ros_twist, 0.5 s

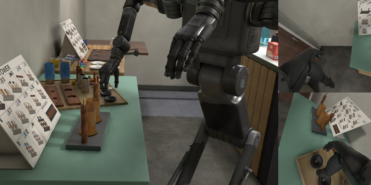R 199 -431 78, 0 0 -100, 98 20 0, 76, tips 15 1 124, 24 92 125, 7 93 125, -10 40 66, -22 39 60. L 509 199 345, 0 0 -100, -100 0 0, 96, tips 15 12 123, 21 -106 124, 4 -106 125, -13 -107 122, -28 -104 102. Base. Camera 1139 632 528, -70 -65 -31, -69 72 4

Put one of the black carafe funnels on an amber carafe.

right_twist: {linear: {x: -0.004, y: -0.001, z: -0.023}, angular: {x: 0.01, y: 0.00, z: 0.01}}
right_gripper: {position: 0.076}
right_thumb: {thumb_x: 0.000, thumb_y: 0.000, thumb_z: 0.000}
right_index: {index_x: 0.000, index_y: 0.000, index_z: 0.000}
right_middle: {middle_x: 0.000, middle_y: 0.000, middle_z: 0.000}
right_ring: {ring_x: 0.000, ring_y: 0.000, ring_z: 0.000}
right_little: {little_x: 0.000, little_y: 0.000, little_z: 0.000}
left_twist: {linear: {x: 0.001, y: 0.000, z: 0.000}, angular: {x: 0.00, y: 0.00, z: 0.00}}
left_gripper: {position: 0.096}
left_thumb: {thumb_x: 0.000, thumb_y: 0.000, thumb_z: 0.000}
left_index: {index_x: 0.000, index_y: 0.000, index_z: 0.000}
left_middle: {middle_x: 0.000, middle_y: 0.000, middle_z: 0.000}
left_ring: {ring_x: 0.000, ring_y: 0.000, ring_z: 0.000}
left_little: {little_x: 0.000, little_y: 0.000, little_z: 0.000}
cmd_vel: {linear: {x: 0.000, y: 0.000}, angular: {z: 0.000}}
